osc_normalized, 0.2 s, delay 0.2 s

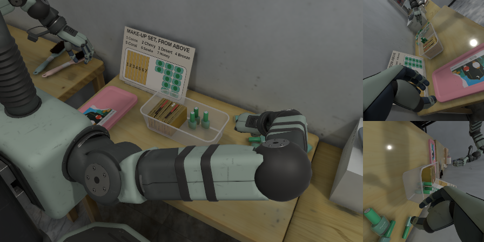R 481 -309 105, 52 13 -85, -21 98 2, 13, tips 13 22 104, 13 58 105, 5 37 62, -8 34 55. L 398 281 175, 1 0 -100, -47 88 -1, 23, tips 12 -22 104, 18 -57 105, 4 -57 106, -11 -57 102. Base. Camera -146 -520 795, 57 41 -71, 57 -82 -1

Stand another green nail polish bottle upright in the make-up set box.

[0.001, -0.022, -0.184, 0.004, -0.045, 0.076, 0.68, 0.000, 0.000, 0.000, 0.000, 0.000, 0.000, 0.000, 0.000, 0.000, 0.000, 0.000, 0.000, 0.000, -0.002, 0.001, 0.000, 0.000, 0.000, 0.43, 0.000, 0.000, 0.000, 0.000, 0.000, 0.000, 0.000, 0.000, 0.000, 0.000, 0.000, 0.000, 0.000, 0.000, 0.000]
